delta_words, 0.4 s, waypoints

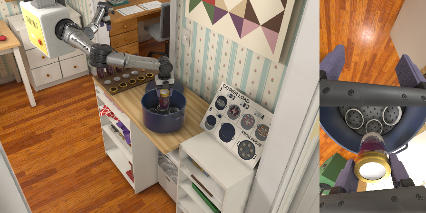R 24 980 1376, 0 100 0, 99 0 17, 56. L -453 1059 2428, 0 100 0, 66 0 -76, 94. Base. Camera 2083, 0 62 79, 100 0 0

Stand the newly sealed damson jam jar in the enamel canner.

R right 6 down 96 near 2 close 9 L right 0 B500500500
